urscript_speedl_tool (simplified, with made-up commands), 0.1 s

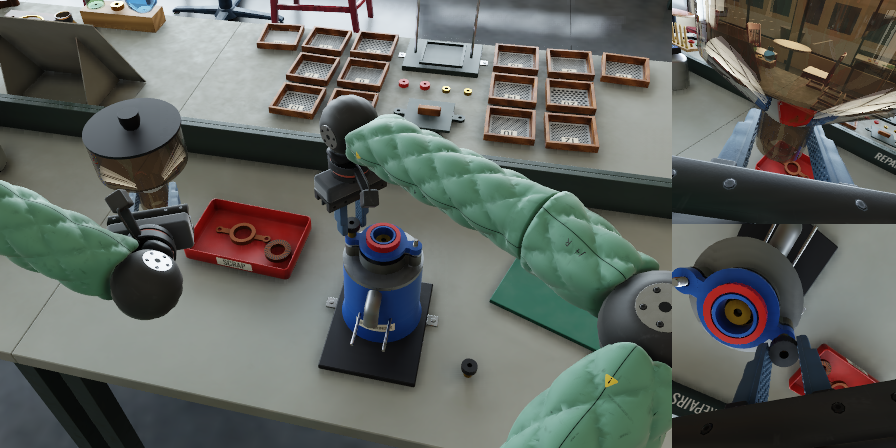R -1 773 744, 0 100 0, -85 0 -53, 27. L -301 646 692, -19 16 97, 98 0 20, 47. Base. Camera 1016, -3 72 69, 100 4 0

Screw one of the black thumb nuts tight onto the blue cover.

right: speedl(in_tool([0.000, 0.000, 0.000, 0.00, 0.00, 2.04]), a=5)
right: rq_move(255)
left: speedl(in_tool([0.000, 0.000, 0.000, 0.00, 0.00, 0.00]), a=5)
left: rq_move(168)
set_base([0.000, 0.000, 0.00])
